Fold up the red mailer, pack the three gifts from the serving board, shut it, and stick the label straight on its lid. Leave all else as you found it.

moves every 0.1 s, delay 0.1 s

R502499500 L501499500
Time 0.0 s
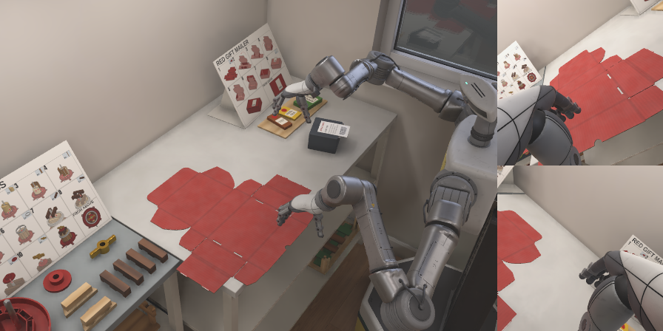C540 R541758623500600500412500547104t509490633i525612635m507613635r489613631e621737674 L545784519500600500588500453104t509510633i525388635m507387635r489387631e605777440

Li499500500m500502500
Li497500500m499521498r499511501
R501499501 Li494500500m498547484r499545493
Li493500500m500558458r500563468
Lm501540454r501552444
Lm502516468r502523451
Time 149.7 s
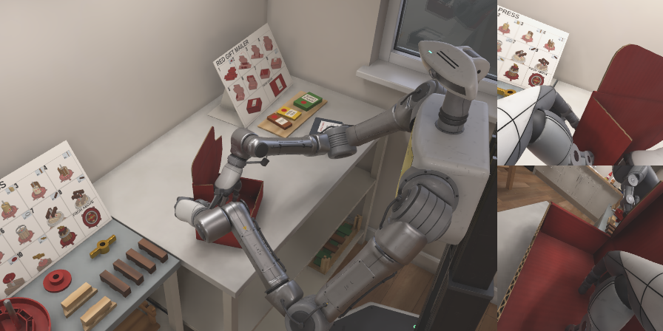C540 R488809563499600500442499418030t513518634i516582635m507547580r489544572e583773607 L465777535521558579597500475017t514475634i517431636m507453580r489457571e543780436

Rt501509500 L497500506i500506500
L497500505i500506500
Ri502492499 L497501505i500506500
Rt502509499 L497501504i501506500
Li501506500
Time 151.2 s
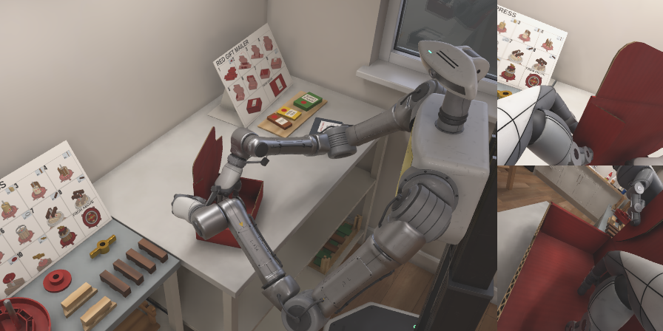C540 R488809563499600500442500418026t514521634i517580635m507547580r489544572e583773607 L463777538521558579597500475000t515468635i519451634m507453573r489456565e542780439

Lt501480494i502514494m500499498r500499498
L501498500t501480494i503515493m500499498r500499498
Ri500498500 Lt501479493i503516492m500500498r500499498
Rt501506499 Lt501478493i502518491m500500498
Lt502478492i504520490
Ri500499500 Lt502477492i504521489
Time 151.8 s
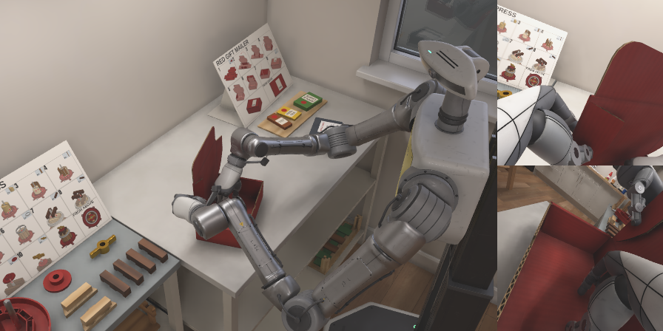C540 R488809563499600500442500418027t514521634i516580635m507547580r489544572e583773607 L463777538520558579597500475000t516466634i519449634m507452569r489454562e542780439

L500498499t501482494i503516492m500500501
L501498497t500494499i501506498
Ri499500501 L502498495t500501500i501500500m500500501
Rt501505500 L502498492i501500500m500500499
Ri499500501 L501500491t500501500m500500499
L501501490t500500499i500499500
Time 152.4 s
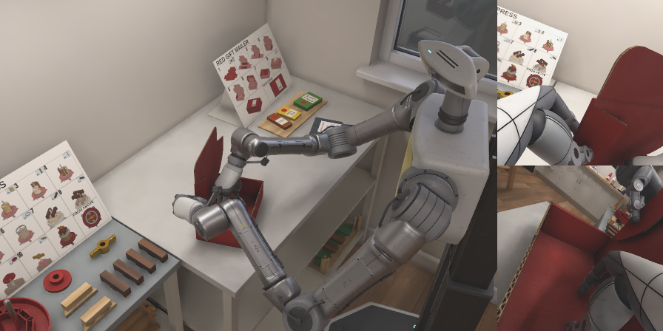C540 R488809563499600500443499418026t514522634i516580635m507547580r489544572e583773607 L464776536520558579597500475004t515470635i519448635m507452569r489454562e543780436

Rt501504500i500501500 L501501489t500501499i499497500
Rt501503500i500502500 L501500487t500503499i498486501m500501503r500501503
R502508501 L500500485t499506500i497480498m500500506r500501505
R502498500t500499501i500506501 L498500478t498508500i496471498m500500507r500502507
R502485500t500498501 L497500471i498485499m500500502
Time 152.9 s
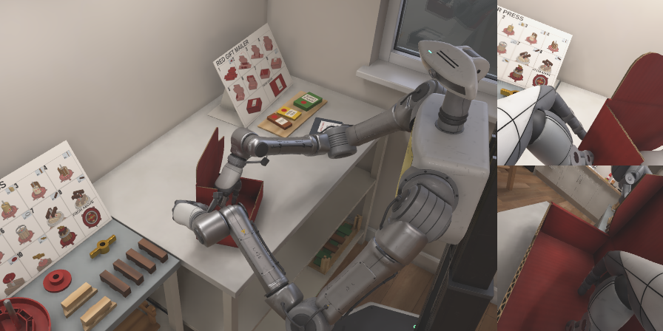C540 R488809563499600500443500418025t514522634i516580635m507547580r489544572e583773607 L464777529520558579597500475017t514476634i517433634m507452574r489455565e544780430

R505470500t499496500i499506500 L501497463496504502500t500502500i500497501m500500502r500501504
R509460501t500496500i500500499 L508493457491510504500t500499500m500501504
R513459502 L516490452486516507500t500498500
R516463504500501499500 L523489451482521509500t501496500i500499500m500500503r500500501
R518470512500506499500 L527492460479522510500t501495500i500502500
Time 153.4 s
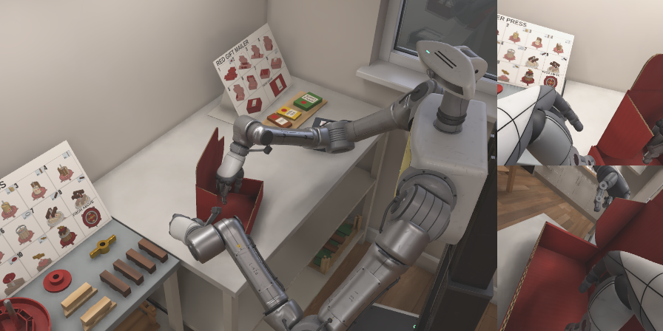C540 R491795563499600500442500418032t513518634i516585635m507547580r489544572e583770611 L467775510526567569593502464024t514479634i516424635m507453579r489456571e544772414

R519475523499512500500 L528495473479520512500i500503500
R521484538499522500500e526508514 L528501494480518514500t499500500i500499500
R524491550500530499500e534513513 L529507510481516516500t501489498i501510498m500500499r500500499
R524496557500534499500e536513512 L530510518481515517500t500499500i499500500m500500501r500501500
R524496558500534500500e535512510 L530510519482514518500t500495499i500504499m500500501r500501500
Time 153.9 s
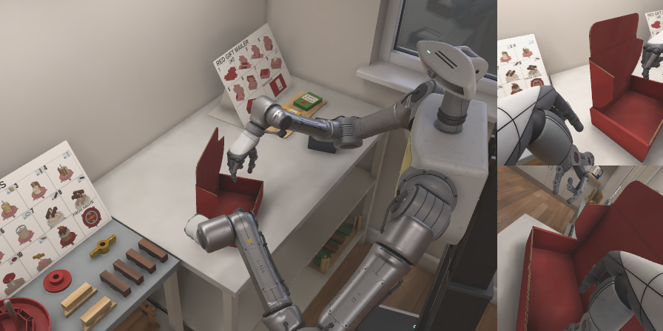C540 R501783581500600500417500444032t513517634i516585635m507547580r489544572e597773620 L482777499522594528574503433013t515470633i517429634m507453579r489456571e539759402

R524496557500535500500 L530511519483514518500t501482495i502517495m500500498r500500498
R522496553501533499500 L528511517484513516500t500498500i501502500m499500500r500499500
R514498534501521499500 L518506511489508510500t500490498i501509498m500500498r500499498
R506499513 L507502505496504504500t497512503i498488503m500500502r500500502
L501500500m500500501
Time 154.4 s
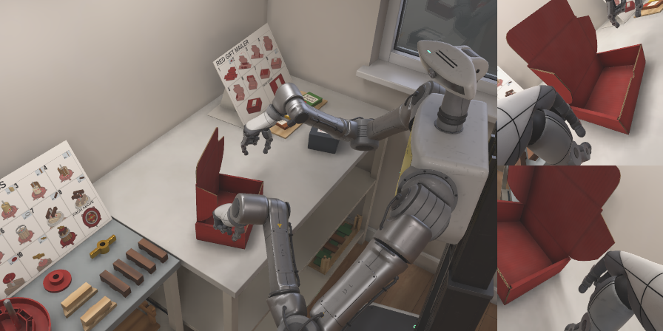C540 R511782605500600499401500490032t513517634i516585635m507547580r489544572e609777623 L493781506500600499559500419000t517461632i518437633m507453579r489456570e536759407

R500500499501500500500
hold
hold
R501499500
L502499500
